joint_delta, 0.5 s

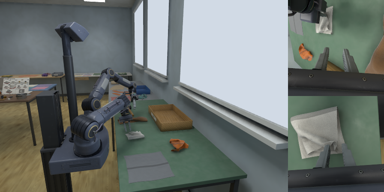R joints -49 96 38 45 -65 94 -2, 337 255 45, 13 -41 -90, -99 0 -15, 25. L joints 49 37 9 69 9 88 -43, 424 449 179, 0 -65 -76, 0 76 -65, 30. Torso joints 597. Base. Camera 198 -1098 688, 19 95 -25, 98 -20 0

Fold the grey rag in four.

R489495503485507514493500 B500500500
